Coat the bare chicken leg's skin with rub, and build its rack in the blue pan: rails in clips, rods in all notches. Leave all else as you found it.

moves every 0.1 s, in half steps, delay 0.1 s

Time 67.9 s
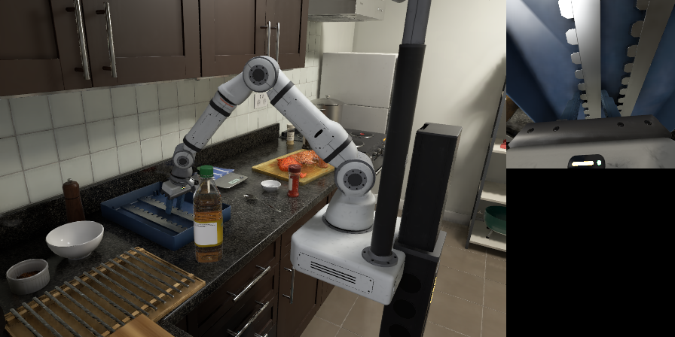C519 R430641541475595518441500419039e508518515

R504464501
R512482517
R524492534
R533498544
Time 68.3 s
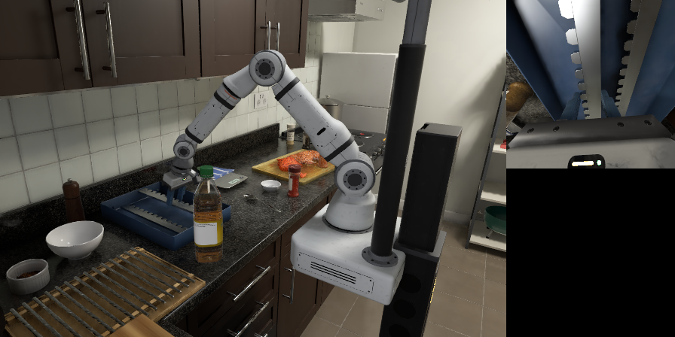C519 R431636543475595518441500419039e510515515

R532500540
R519512525
R507524508
R500526500
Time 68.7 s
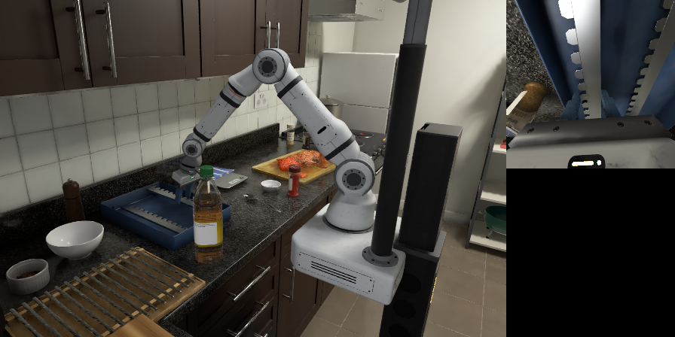C519 R437638550475595518442500419039e513514519

R500522500
R503520503
R504524505500500500510
R506522506
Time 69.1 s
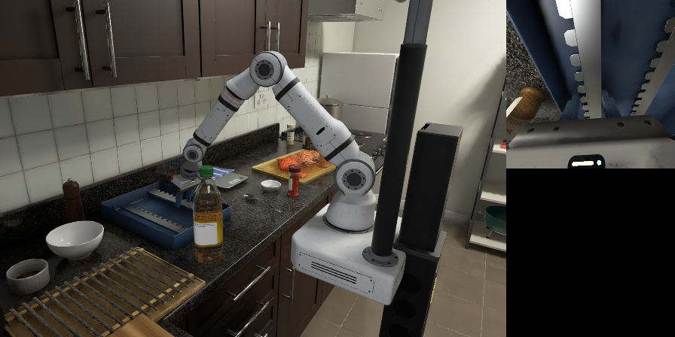C519 R437642550474595519441500419040e510517520

R504516505
R503506501
R503504501499500498500
R501500502499500498490
